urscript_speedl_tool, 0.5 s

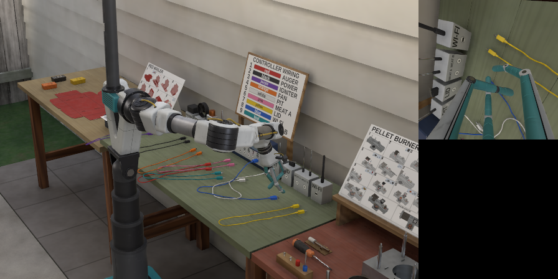R 302 1249 2380, 40 91 14, -86 42 -30, 47, tips 0 54 154, 15 9 200, -16 9 200. Base. Camera 1330, 0 40 92, 100 0 0

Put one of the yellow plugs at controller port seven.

speedl(in_tool([0.035, -0.004, 0.062, 0.00, -0.01, 0.01]), a=5)
rq_move(187)
set_thumb([0.000, 0.000, 0.000])
set_index([0.000, 0.000, 0.000])
set_middle([0.000, 0.000, 0.000])
set_base([0.000, 0.000, 0.000])
